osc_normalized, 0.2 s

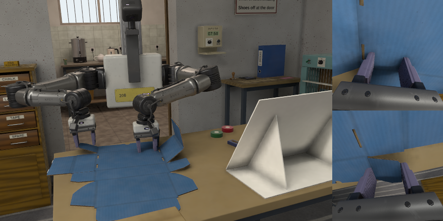R 501 -224 44, 0 6 -100, 2 -100 -6, 52. L 545 11 15, 0 0 -100, 3 -100 0, 51. Base. Camera 1623 -72 431, -96 15 -24, 16 99 -3

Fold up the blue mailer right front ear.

[-0.003, 0.098, 0.112, 0.000, 0.000, 0.000, -0.07, 0.000, 0.000, 0.000, 0.000, 0.000, 0.000, -0.08, 0.000, 0.000, 0.000]
